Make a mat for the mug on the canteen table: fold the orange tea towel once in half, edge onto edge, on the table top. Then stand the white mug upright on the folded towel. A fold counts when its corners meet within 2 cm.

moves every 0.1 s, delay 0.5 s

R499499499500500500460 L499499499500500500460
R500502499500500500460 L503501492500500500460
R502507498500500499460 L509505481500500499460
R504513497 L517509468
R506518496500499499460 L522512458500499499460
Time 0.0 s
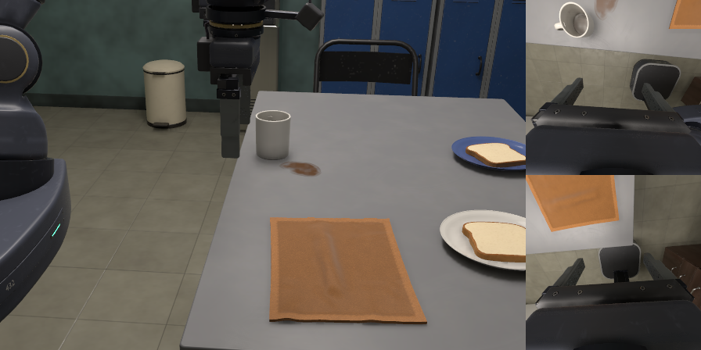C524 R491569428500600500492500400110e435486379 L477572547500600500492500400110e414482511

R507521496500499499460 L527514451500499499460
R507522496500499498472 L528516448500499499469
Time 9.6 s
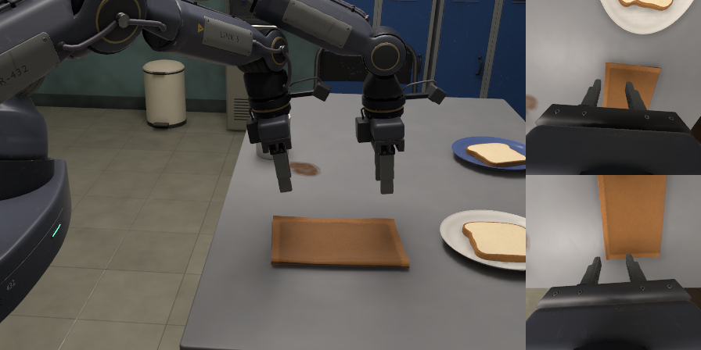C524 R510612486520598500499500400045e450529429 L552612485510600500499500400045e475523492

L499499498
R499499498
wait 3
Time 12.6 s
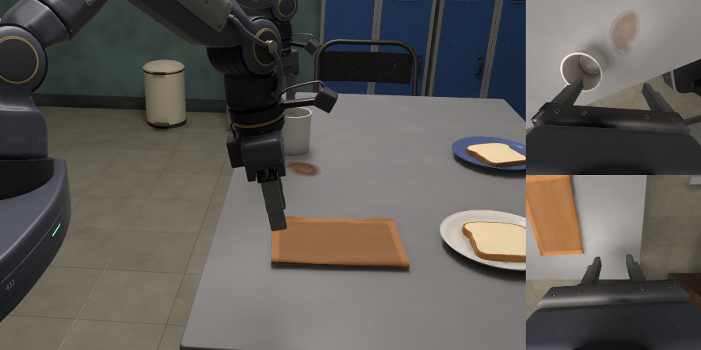C524 R505598427520598500499500400045e444493387 L506607572500600500440500420110e444517535

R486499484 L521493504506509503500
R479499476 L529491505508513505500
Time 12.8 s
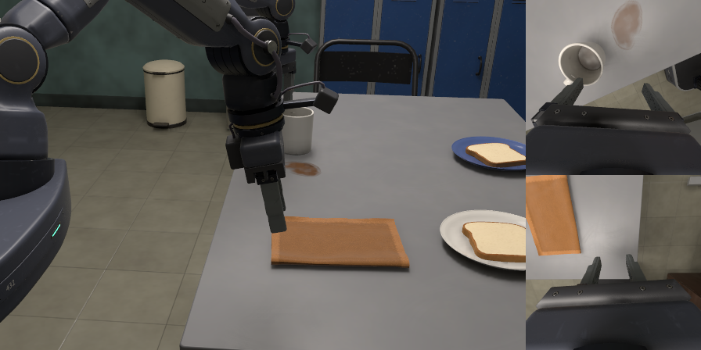C524 R505597426520598500499500400045e444493386 L505607574500600500439500421110e444517535

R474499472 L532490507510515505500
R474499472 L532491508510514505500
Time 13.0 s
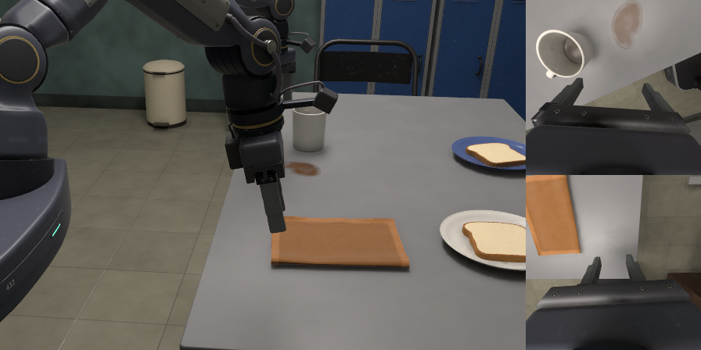C524 R505597426520598500499500400045e444493386 L505607574500600500439500421110e444517535

R476499475 L532493509509514505500
R481499480 L524505511509514505500
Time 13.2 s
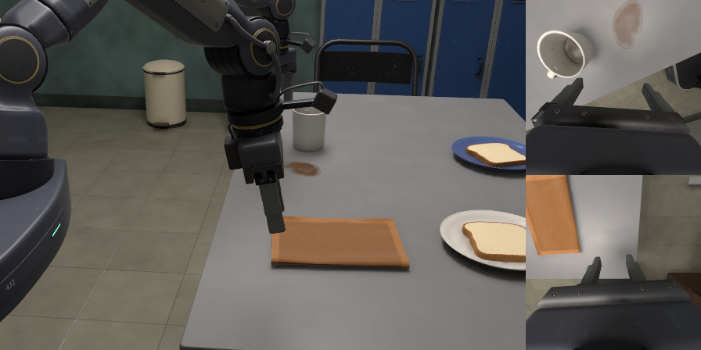C524 R503597424520598500499500400045e442491384 L508606575499600503435501424110e448520534

R486500485 L513517514510515505500
R491500491 L505527515510515505500
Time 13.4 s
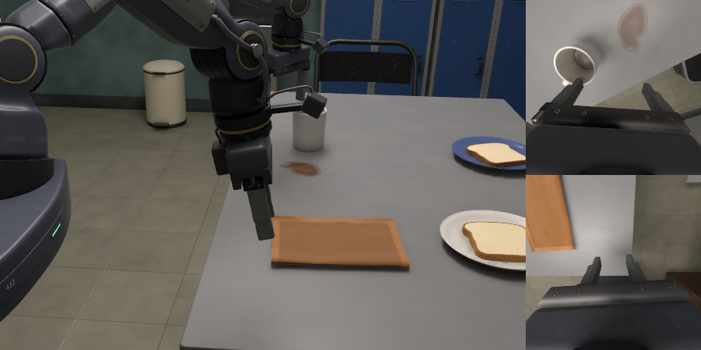C524 R499597418520598500499500400045e439488380 L515605576495599509428503431110e454525531

R496499496 L501532513510515505500
L498530511510515505500
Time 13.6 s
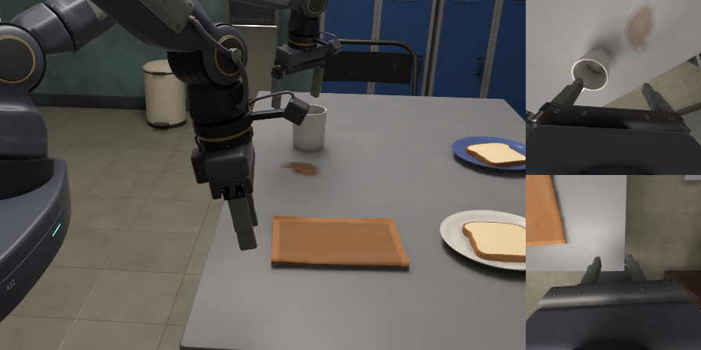C524 R493597412520598500499501400045e435485377 L522603578492598517421504439110e462534528

L497525509510516505500
L498517508508513504500
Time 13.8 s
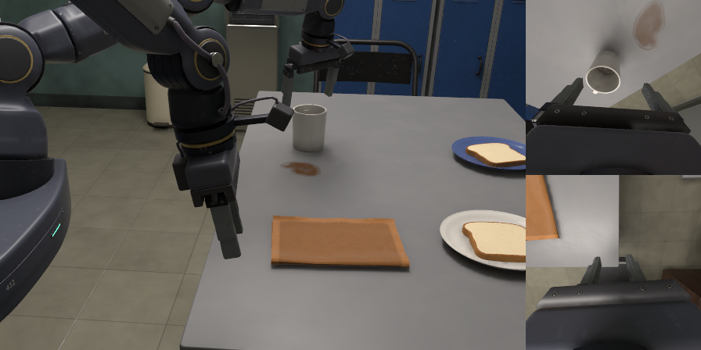C524 R490597408520598500499501400045e433484375 L527605581491597524415504448110e466543526

L499511506506509503500
L498506504503505502500
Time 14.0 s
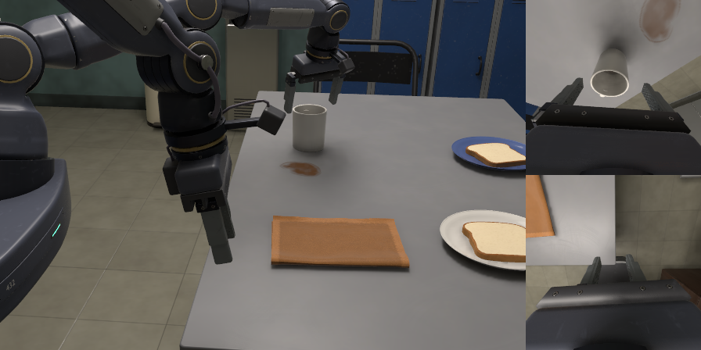C524 R488597407520598500499500400045e432484374 L528612584490594531409504459110e467546525

hold
hold
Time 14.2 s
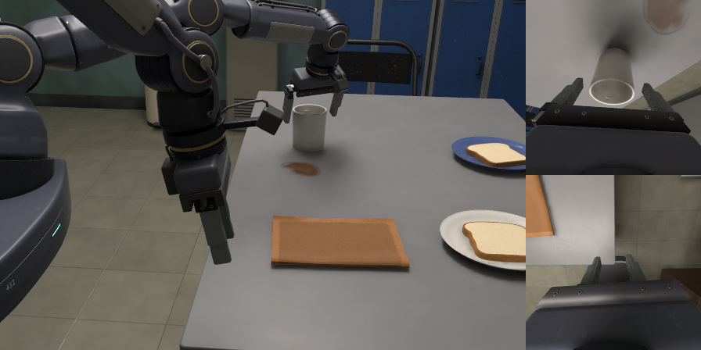C524 R489597407520598500499500400045e432484374 L527619587490591540405502470110e467545525

R499500499 L499498499501500500460
L499499499501500500460
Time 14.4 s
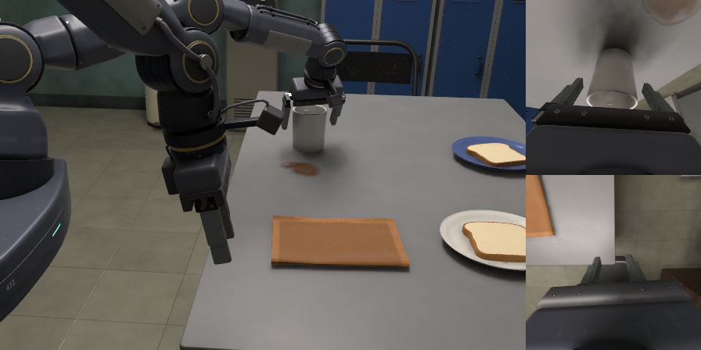C524 R488597407520598500499500400045e432484374 L527622588491589545402501479110e467546525

L499499498500500500460
L499499499500500500460
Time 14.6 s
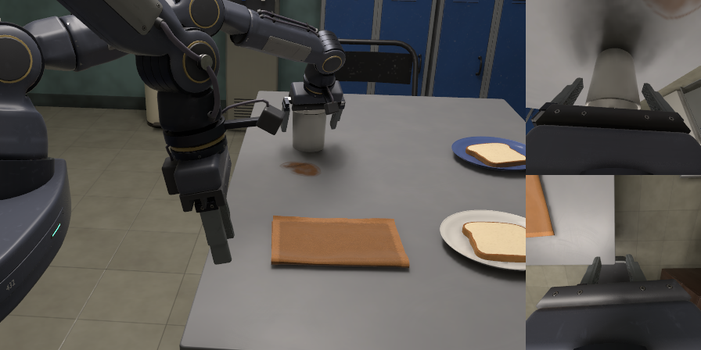C524 R489597407520598500499500400045e432484374 L527623589491588547402500482110e467546525

L499498499500500500460
L499498499500500500490
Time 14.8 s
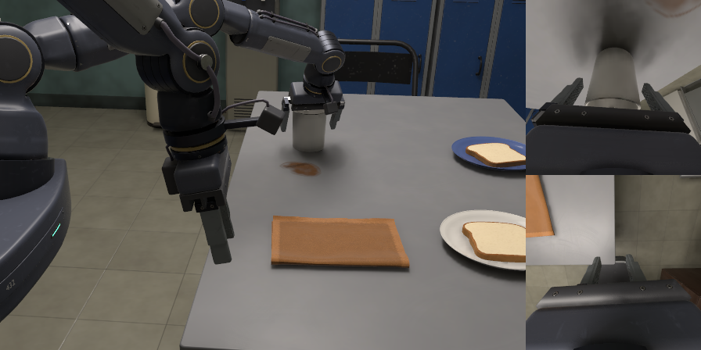C524 R489597407520598500499500400045e432484374 L527623589491588547402500482110e467546525

L499498499500500500490
L498494499500500500490
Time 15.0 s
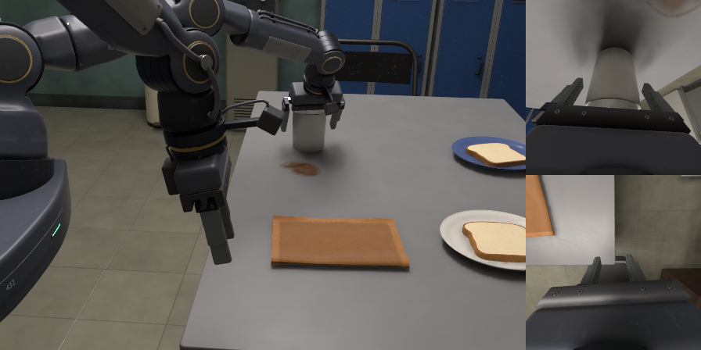C524 R489597407520598500499500400045e432484374 L527623589491587548402500482097e467546525

L498488499
R499499499 L499481497
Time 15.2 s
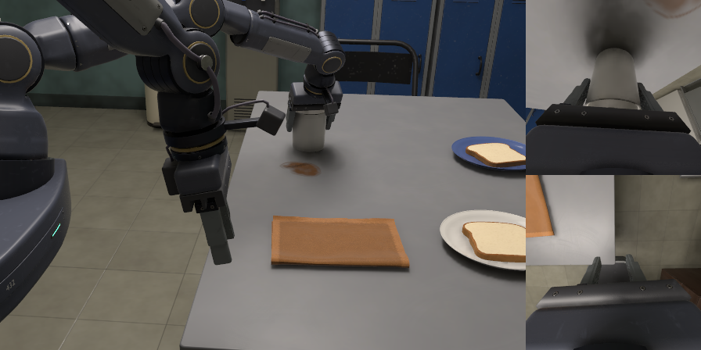C524 R489597407520598500499500400045e432484374 L527623589491588547402500482078e467546525

L499477494
L499480492
L499488491
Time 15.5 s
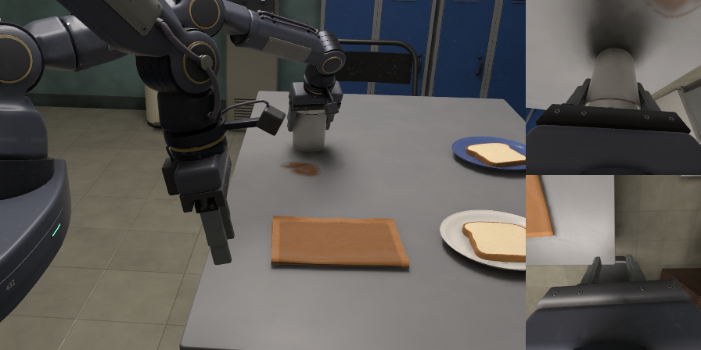C524 R489597407520598500499500400045e432484374 L527623589491588547402500482078e467546525

L499494493
hold
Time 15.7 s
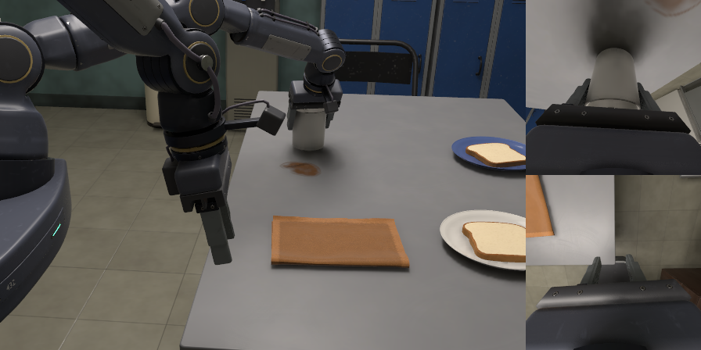C524 R489597407520598500499500400045e432484374 L527621589491588547402499482078e467543525

hold
L499496489
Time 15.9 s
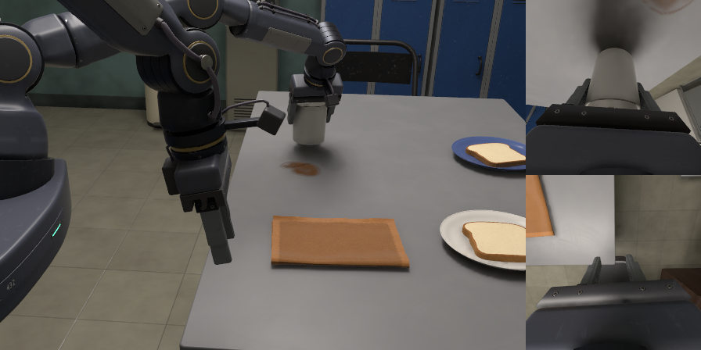C524 R489597407520598500499500400045e432484374 L527616588491588547402500482078e466539524

L500495476e498485495
L501493463e498479490
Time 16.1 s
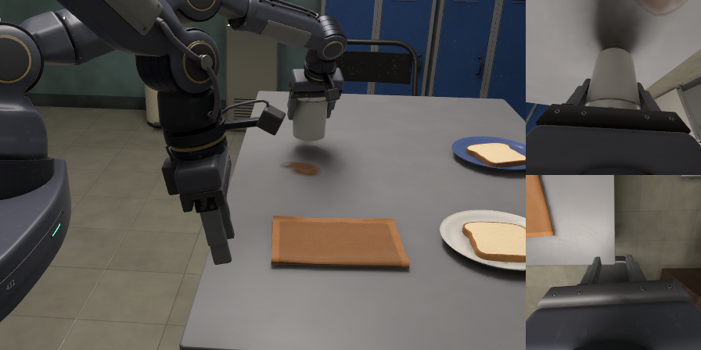C524 R489597407520598500499500400045e432484374 L527615586491588547402500482078e466538523

L500493455e500476484
L500494450
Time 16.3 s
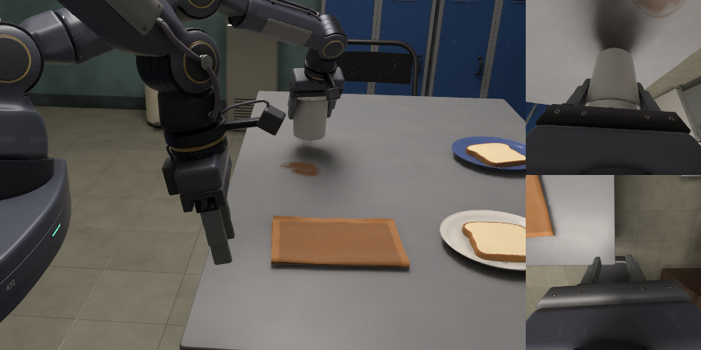C524 R489597407520598500499500400045e432484374 L527614586491588547402500482078e466537523

L500495448
L500497447
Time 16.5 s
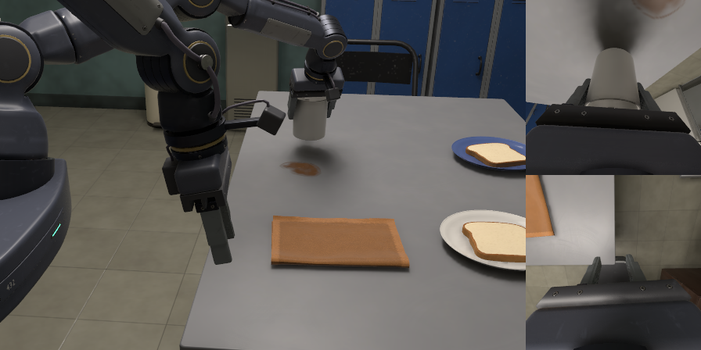C524 R489597407520598500499500400045e432484374 L527614583491588547402500482078e466534522

L499497447
L500498447
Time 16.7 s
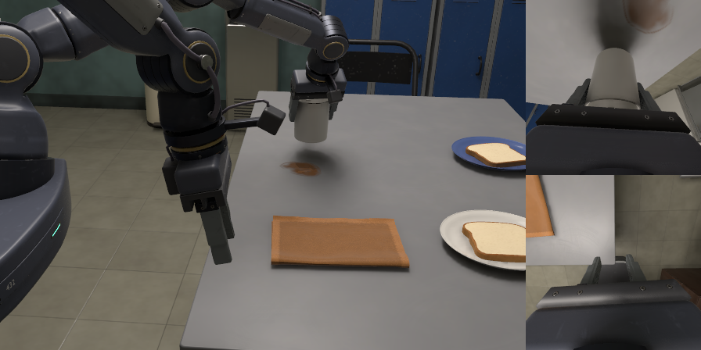C524 R489597407520598500499500400045e432484374 L528613574491588547402500482078e466528519

L500498448
L500498447
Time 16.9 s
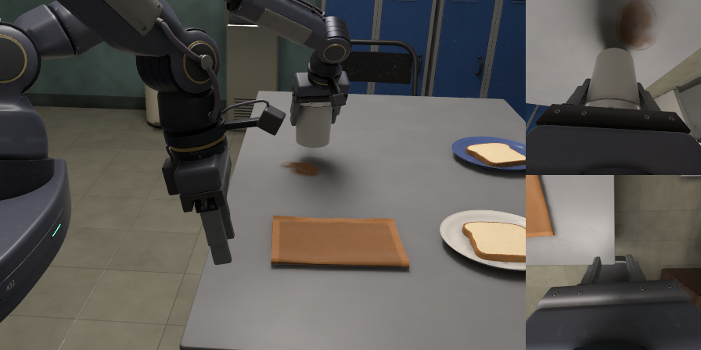C524 R489597407520598500499500400045e432484374 L528612564491588547402500482078e466523514

L500498448
L500498446
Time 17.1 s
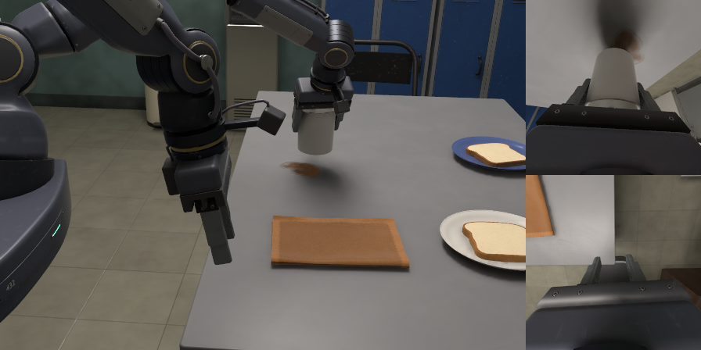C524 R489597407520598500499500400045e432484374 L528612552491588547402500482078e467520510

L500499446
L500499447
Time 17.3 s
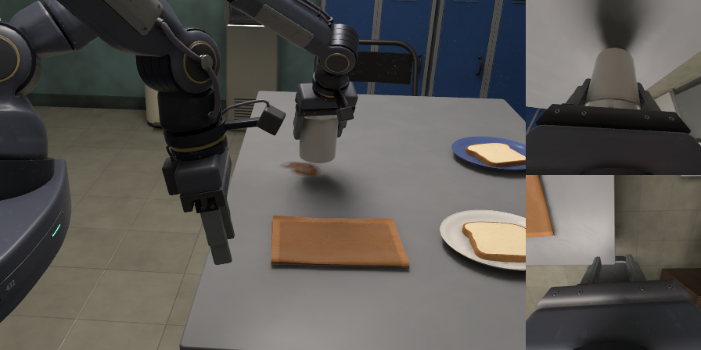C524 R489597407520598500499500400045e432484374 L529612541491588547402500482078e468518505

L500499448
L500498446
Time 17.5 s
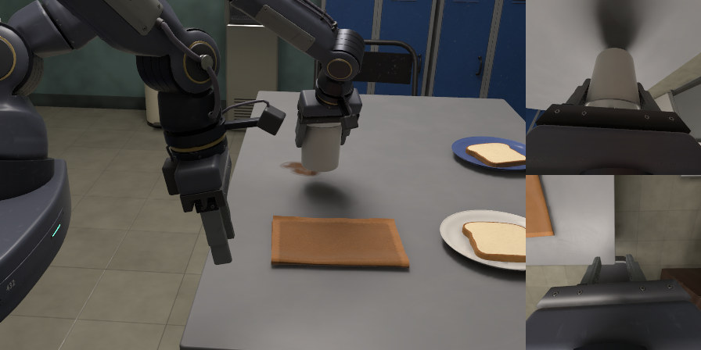C524 R489597407520598500499500400045e432484374 L529612530491588547402500482078e469516500

L500499447
L500502454
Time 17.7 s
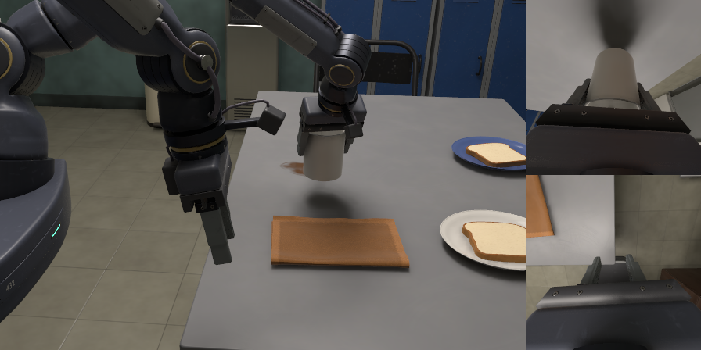C524 R489597407520598500499500400045e432484374 L529612518491588547402500482078e470516494

L500507458
L500511467
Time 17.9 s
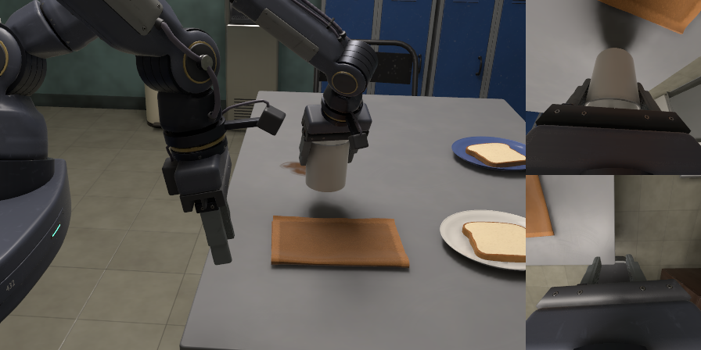C524 R489597407520598500499500400045e432484374 L530612507491588547402500482078e472516489

L500514478
L499514487
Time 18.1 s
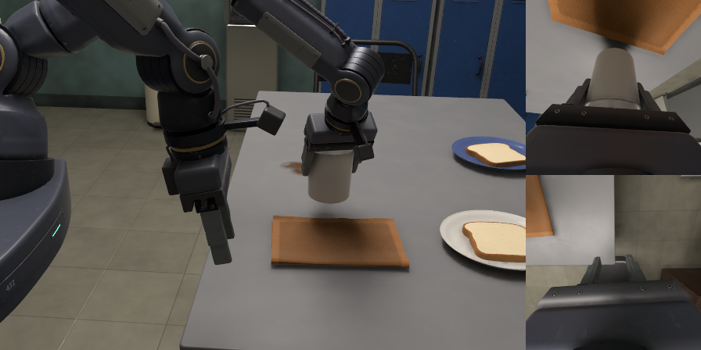C524 R489597407520598500499500400045e432484374 L530612495491588547402500482078e473517483

L499511494
L499507498
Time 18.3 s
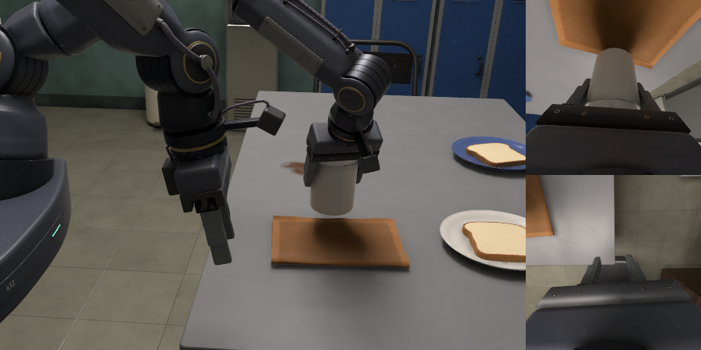C524 R489597407520598500499500400045e432484374 L530613486491588547402500482078e474519478

L499504499
hold
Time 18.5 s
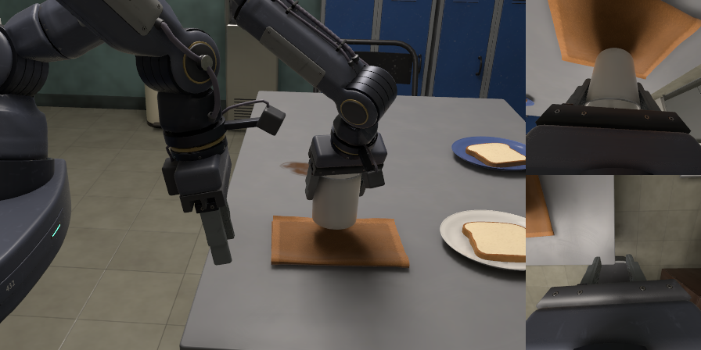C524 R489597407520598500499500400045e432484374 L531616479491588547402500482078e476522474

L499500500
hold
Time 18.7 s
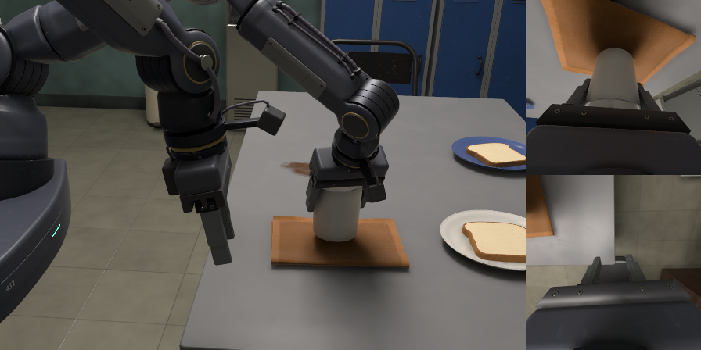C524 R489597407520598500499500400045e432484374 L531620477491588547402499482078e476523473

hold
L499501500500500499532
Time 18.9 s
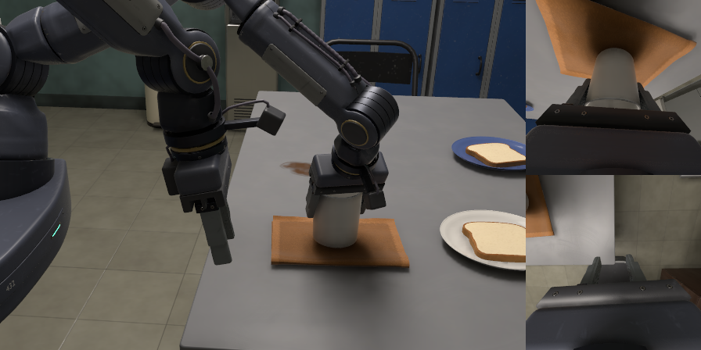C524 R489597407520598500499500400045e432484374 L531621477491588547402500482078e477524473

hold
L499500500500500500500
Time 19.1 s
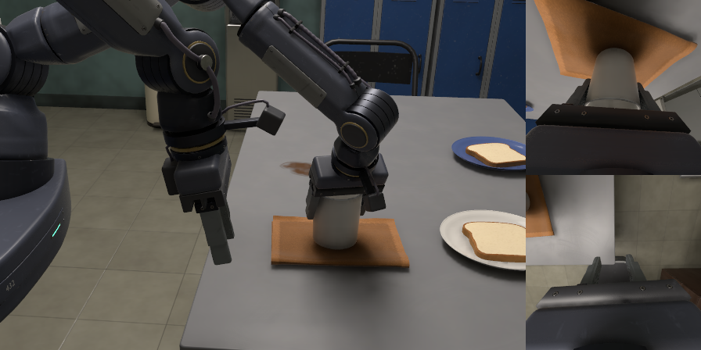C524 R489597407520598500499500400045e432484374 L531621477491588547402500482078e477524473

hold
hold
hold
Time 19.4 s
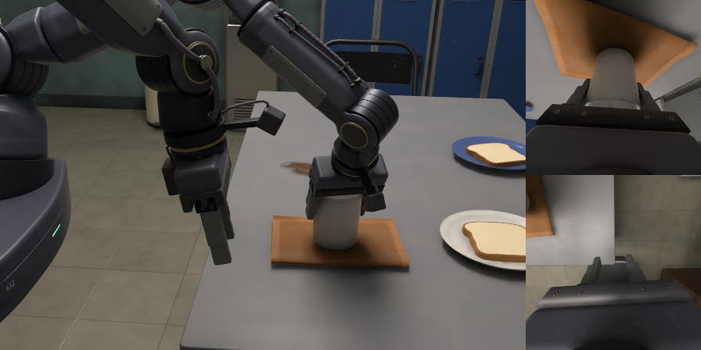C524 R489597407520598500499500400045e432484374 L531622477491588547402500482078e477524473

hold
hold
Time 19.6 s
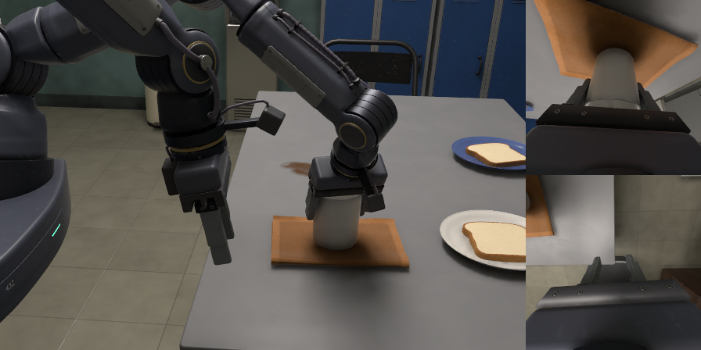C524 R489597407520598500499500400045e432484374 L531621477491588548402500482078e477524473

L500497499
L500490496
